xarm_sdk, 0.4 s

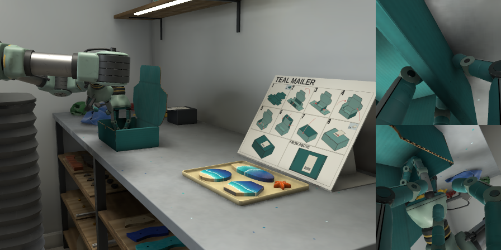R 474 86 133, 30 67 -68, -36 74 57, 39, tips 0 -25 146, 25 15 146, -25 14 147. L 552 123 28, 0 -15 -99, 0 99 -15, 15, tips 0 30 144, 4 7 145, -5 7 145. Base. Camera 83 -1383 330, 45 88 -18, 89 -46 0
right.set_servo_cartesian([474.4, 85.6, 133.4, 140.0, 27.4, -175.0])
right.set_gripper_position(235)
right.move_thumb(0.0, -25.0, 146.5)
right.move_index(25.3, 14.8, 146.4)
right.move_middle(-24.8, 14.2, 146.6)
left.set_servo_cartesian([551.5, 123.4, 28.0, -171.1, 0.1, 179.8])
left.set_gripper_position(91)
left.move_thumb(0.0, 29.5, 144.1)
left.move_index(4.1, 7.4, 144.8)
left.move_middle(-5.1, 7.3, 145.5)
base.move(0.0, 0.0, 0.0)

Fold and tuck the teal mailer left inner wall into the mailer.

right.set_servo_cartesian([477.1, 139.2, 110.6, 131.7, 32.4, -176.9])
right.set_gripper_position(148)
right.move_thumb(0.0, -16.8, 146.5)
right.move_index(19.1, 11.1, 146.4)
right.move_middle(-17.4, 10.6, 146.6)
left.set_servo_cartesian([551.9, 124.6, 26.6, -171.9, 0.1, 179.8])
left.set_gripper_position(230)
left.move_thumb(0.0, 11.5, 137.1)
left.move_index(-29.3, 16.9, 117.5)
left.move_middle(30.4, 17.4, 116.8)
